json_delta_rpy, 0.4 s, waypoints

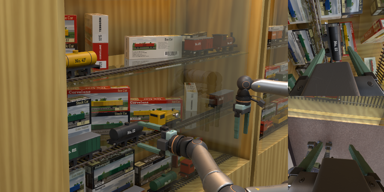R 484 -232 1090, 0 0 -100, 0 -100 0, 80. L 598 328 1198, 100 1 1, -1 0 100, 69. Camera -251 1358 1647, 62 -76 -23, -77 -63 2

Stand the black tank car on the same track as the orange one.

{"right": {"position": {"x": 0.0, "y": -0.1, "z": -0.1}}, "left": {"position": {"x": 78.8, "y": -2.2, "z": 1.2}, "rotation": {"roll": 0.1, "pitch": 0.0, "yaw": 0.0}}}
